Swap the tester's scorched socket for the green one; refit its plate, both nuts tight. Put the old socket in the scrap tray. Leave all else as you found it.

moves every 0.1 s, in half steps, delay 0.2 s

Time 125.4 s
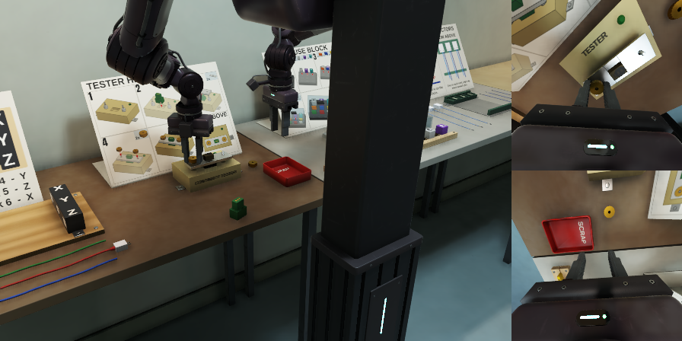C526 R515628563500600500446500584042e583534544 L455638534500600500600500500025e448551457

L500498498502392500500e529518484
L500498498502392500500
L500498498500392500500
L500498498500392500500
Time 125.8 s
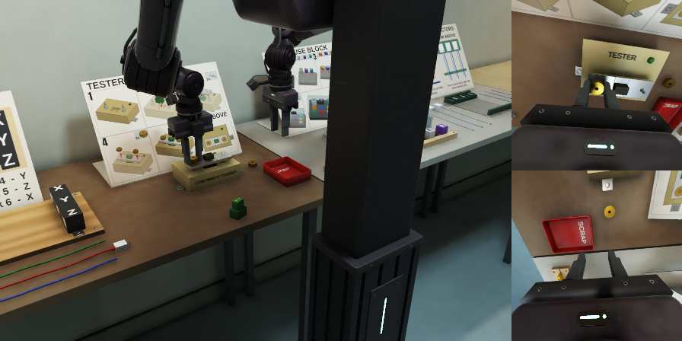C526 R515628563500600500446500584042e583534544 L455638534500600500567500574025e455555452

L500498498500400500500
L500498498500438500500
hold
hold
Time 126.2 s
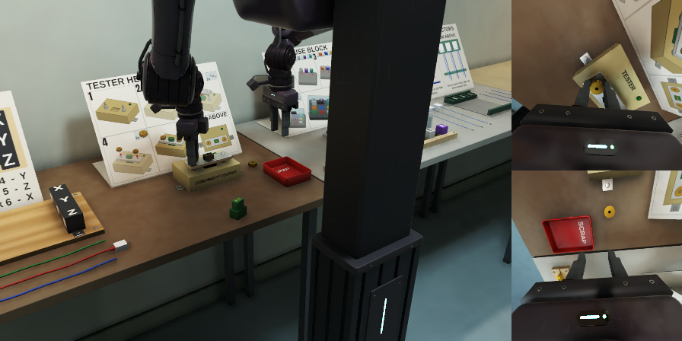C526 R515628563500600500446500584042e583534544 L455638534500600500497500600025e462558449

L500498498500502500510
L500498498500506500508
L500498498500510500500
L500498498500520500500
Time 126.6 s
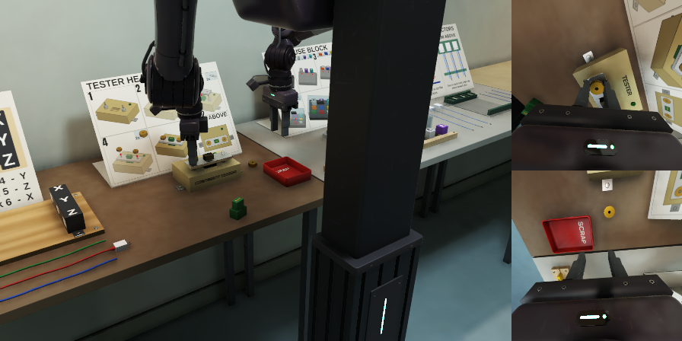C526 R515628563500600500446500584042e583534544 L455638534500600500494500600025e462558449

L501500496500554500500
L501500496500590500500e464484522
L499498496500608500500
L499498496500610498500
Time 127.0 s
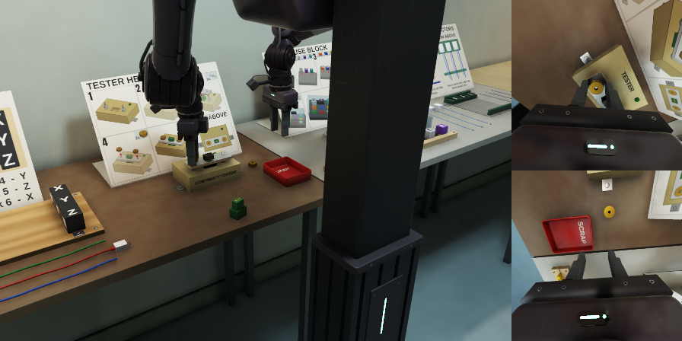C526 R515628563500600500446500584042e583534544 L455638534500600500525500597033e458557451

L500498498500610498500
L499498496500608500500
L501498496500608500500
L499498496500608500500
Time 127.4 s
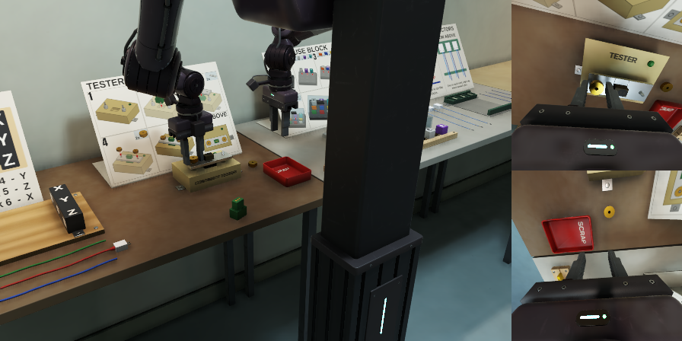C526 R515628563500600500446500584042e583534544 L455638534500600500589500546033e450552455

L500498498500608500500
L500498498500608498500
L499496496500608498500
L499496496500608500500
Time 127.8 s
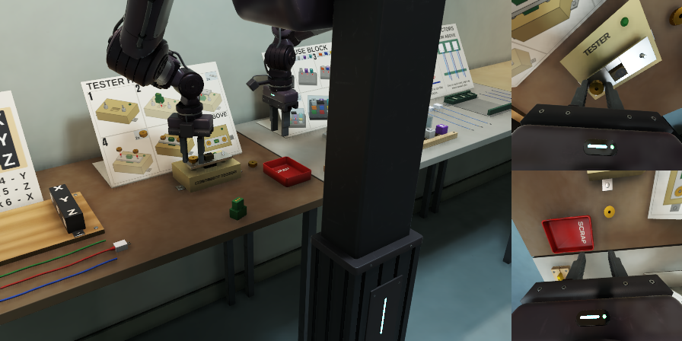C526 R515628563500600500446500584042e583534544 L455638534500600500594500465033e444547460

L500498498500610500500
L500498498500610500500
L501498496500608500500
L501498496502608500500
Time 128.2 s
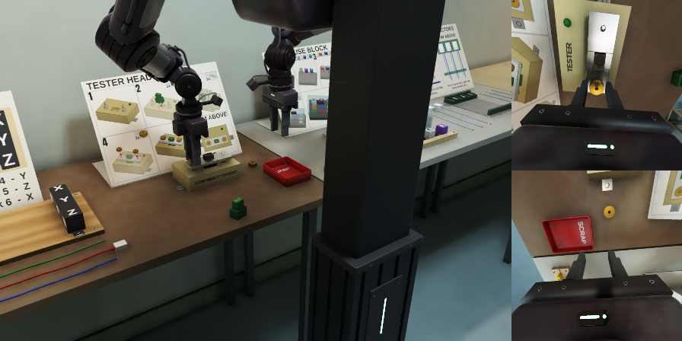C526 R515628563500600500446500584042e583534544 L455638534500600500537500407033e440541465

L500498498502608500500
L500498498500608500500
L501496498500610500500
L501496498500610500500
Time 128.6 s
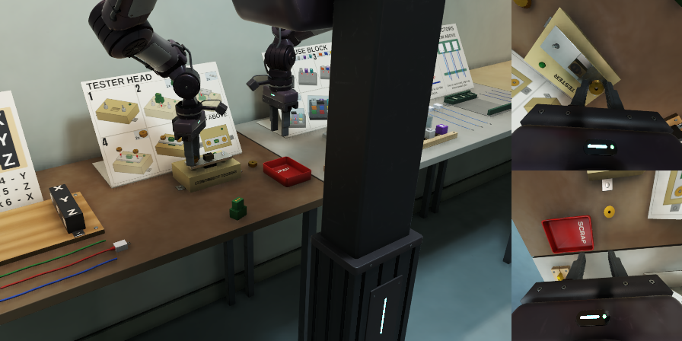C526 R515628563500600500446500584042e583534544 L455638534500600500456500410033e437536469

L500498498500608500500
L500498498500608500500
L499498496502610500500
L501498496502608500500
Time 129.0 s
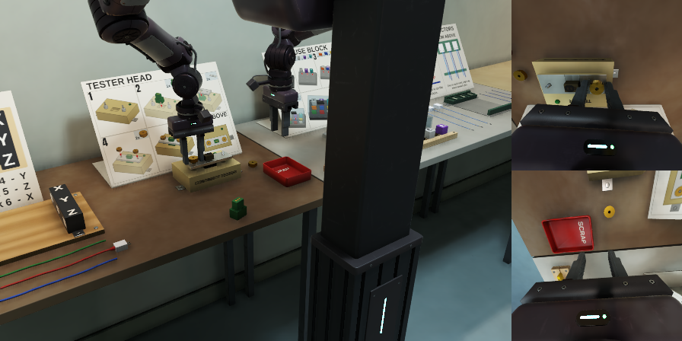C526 R515628563500600500446500584042e583534544 L455638534500600500404500472033e436530473

L499498496500608500500
L500498498500602500500
L500498498500564500500
hold
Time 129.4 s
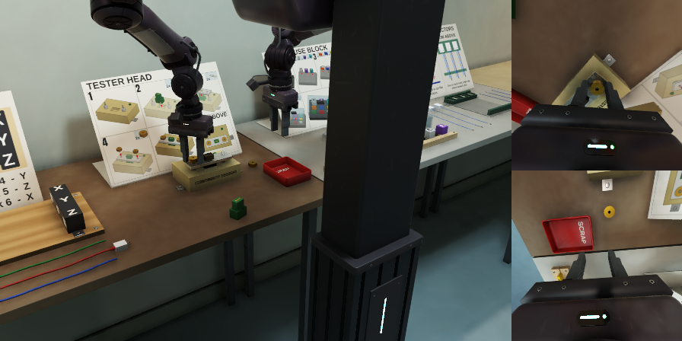C526 R515628563500600500446500584042e583534544 L455638534500600500414500552033e435525477

hold
hold
L499498494500498500482
L499498496500496500500
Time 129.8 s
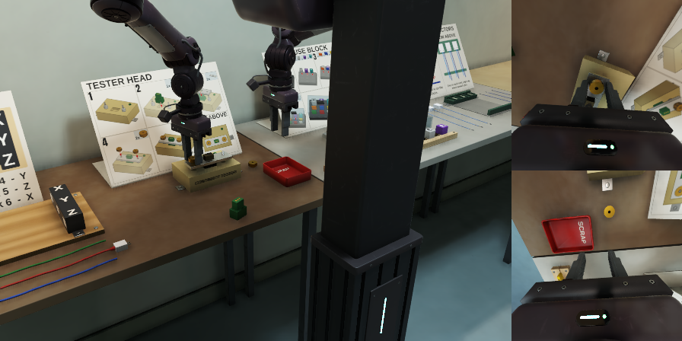C526 R515628563500600500446500584042e583534544 L455638534500600500425500567033e435524477

L500498498500490500500
L501498498500480500500
L499498496500446500500
L499498496500410500500
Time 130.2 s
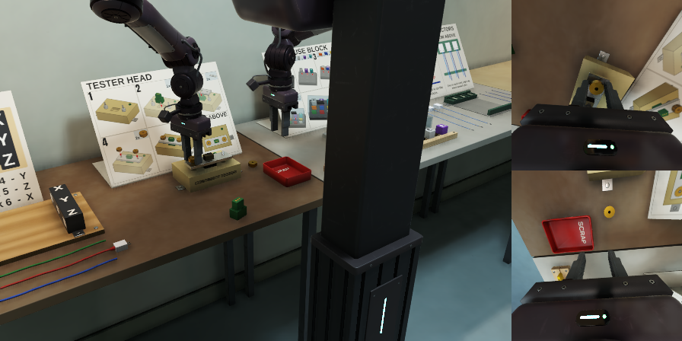C526 R515628563500600500446500584042e583534544 L455638534500600500422500562025e435525477

L499498496500394500500
L500498498500392500500
L500498498500390500500
L500498498500390500500
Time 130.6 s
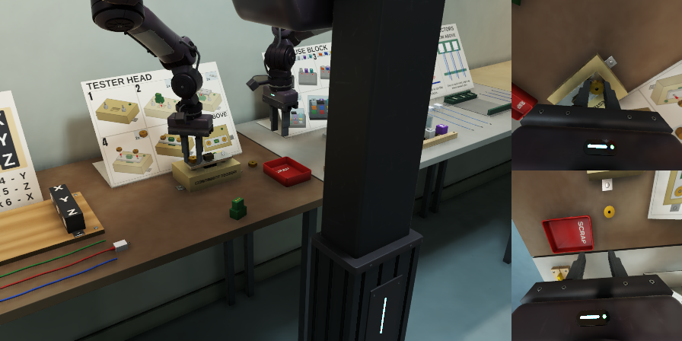C526 R515628563500600500446500584042e583534544 L455638534500600500400500500025e435530473

L500498498500390500500
L500498498500392500500
L500498498500392500500
L499498496500392500500
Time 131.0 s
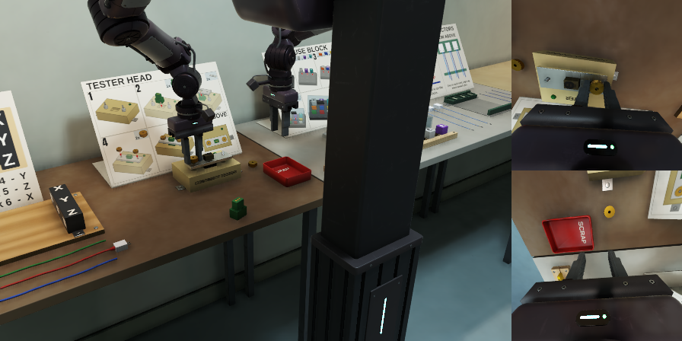C526 R515628563500600500446500584042e583534544 L455638534500600500433500426025e437535469

L499498496500390500500
L499498496500390500500
L499498496500390500500
L500498498500392500500
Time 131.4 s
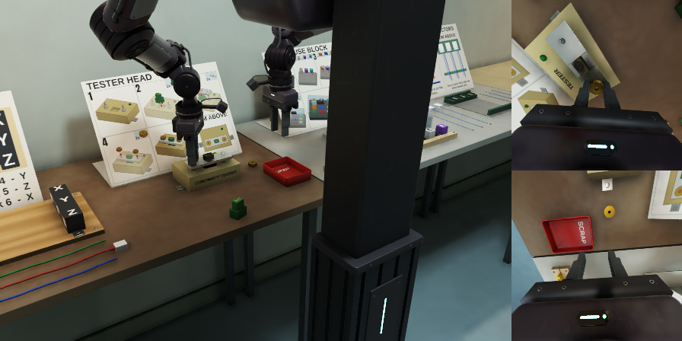C526 R515628563500600500446500584042e583534544 L455638534500600500510500401025e439541465

L500498498500392500500
L499498496500392500500e518516491
L499498496500390500500
L499498496500390500500
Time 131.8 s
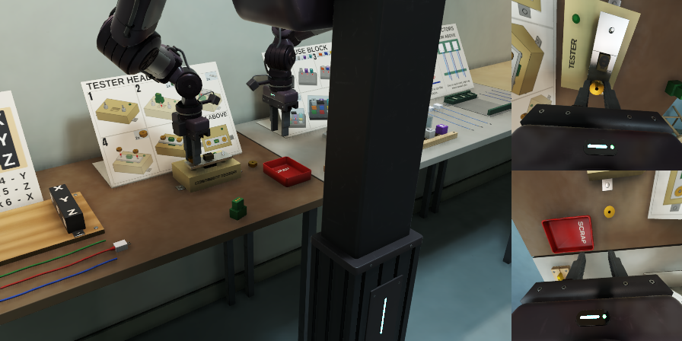C526 R515628563500600500446500584042e583534544 L455638534500600500580500440025e443546461

L500498498500392500500
L500498498500392500500
L500498498500390500500
L500498498500392500500
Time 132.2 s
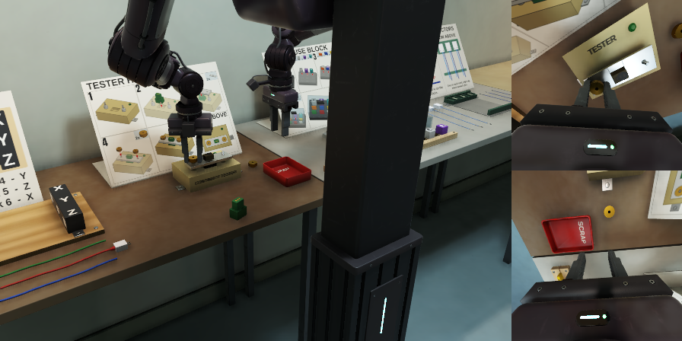C526 R515628563500600500446500584042e583534544 L455638534500600500598500520025e449551456

L500498498500392500500
L500498498500392500500
L500498498500392500500
L499498496500398500500
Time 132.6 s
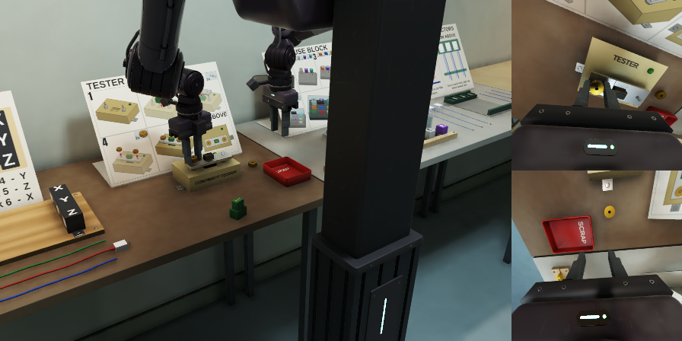C526 R515628563500600500446500584042e583534544 L455637534500600500551500586025e458556451

L499498496500438500500
R500498498 L499498496500480500500e499500504
hold
hold
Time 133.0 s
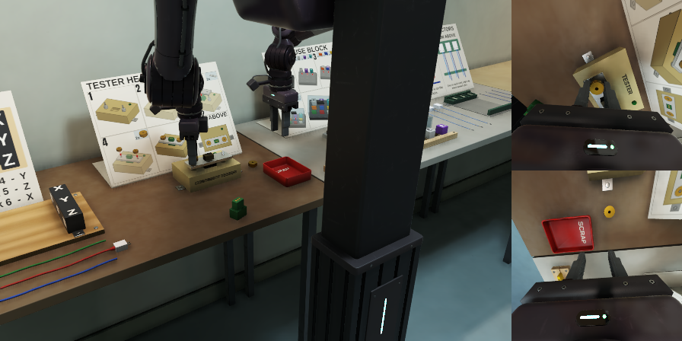C526 R515629563500600500446500584042e583534544 L455637534500600500494500600025e462558449

L499498496500504500510
L499498496500506500508
L500498498500510500500
L500498498500520500500
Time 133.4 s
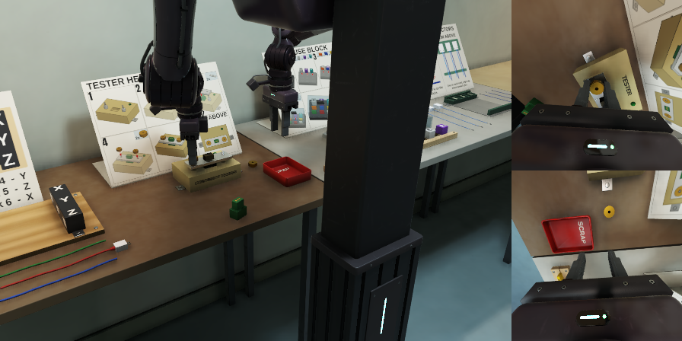C526 R515628563500600500446500584042e583534544 L455637534500600500495500600025e462558449

L501498498500554500500
L501498498500590500500
L500498498500606500500
L499500496500610498500e458474529
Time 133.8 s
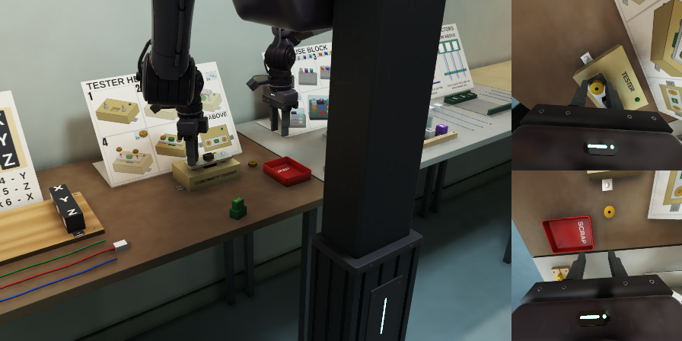C526 R515628563500600500446500584042e583534544 L455637534500600500525500597033e458557451

L499498496500610498500
L499498496500608500500
L501498498500608500500
L499498496500608500500
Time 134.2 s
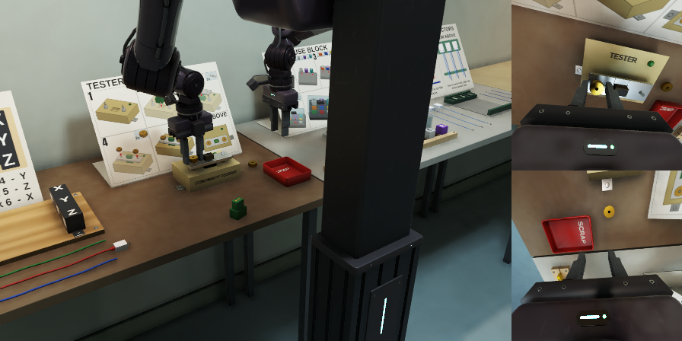C526 R515628563500600500446500584042e583534544 L455637534500600500589500546033e450552456

L500496498500608498500
L499498496500608498500
L500498498500608500500
L500498498500608500500
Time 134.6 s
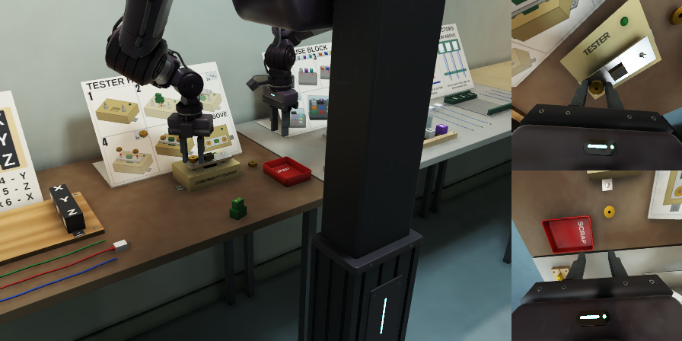C526 R515628563500600500446500584042e583534544 L455637534500600500594500465033e443546461

L500496498500608500500
L501498496500608500500
L501498496500610500500
L499498496502610500500
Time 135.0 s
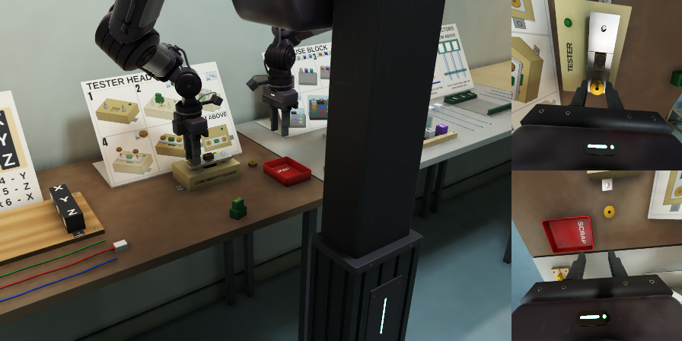C526 R515628563500600500446500584042e583534544 L455637534500600500538500407033e440541465

L500498498502608500500
L500498498500608500500
L501496498500610500500
L501496498500610500500
